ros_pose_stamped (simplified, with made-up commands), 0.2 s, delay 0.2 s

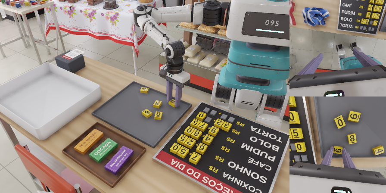R 333 -328 871, 1 0 -100, -43 -90 0, 36. L 266 158 1159, 0 0 -100, 0 -100 0, 128. Base. Camera 1171 -112 1573, -73 -31 -61, -36 93 -5
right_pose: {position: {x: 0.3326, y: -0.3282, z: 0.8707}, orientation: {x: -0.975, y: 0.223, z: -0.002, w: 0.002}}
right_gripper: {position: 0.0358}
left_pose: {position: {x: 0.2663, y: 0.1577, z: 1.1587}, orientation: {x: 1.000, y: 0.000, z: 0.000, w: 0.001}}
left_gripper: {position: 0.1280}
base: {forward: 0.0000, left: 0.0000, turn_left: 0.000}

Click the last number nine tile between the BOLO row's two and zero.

right_pose: {position: {x: 0.3327, y: -0.3282, z: 0.8748}, orientation: {x: -0.975, y: 0.223, z: -0.002, w: 0.002}}
right_gripper: {position: 0.0253}
